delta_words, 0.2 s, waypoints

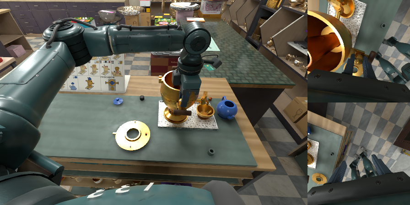R 386 232 86, 0 100 0, 53 0 -85, 72. L 101 334 356, 0 100 1, 3 1 -100, 23. Base. Head 23 44. Camera 543, 0 69 72, 100 0 0

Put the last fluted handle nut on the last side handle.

R right 0 L left 1 down 2 cw 28 close 5 B500500500
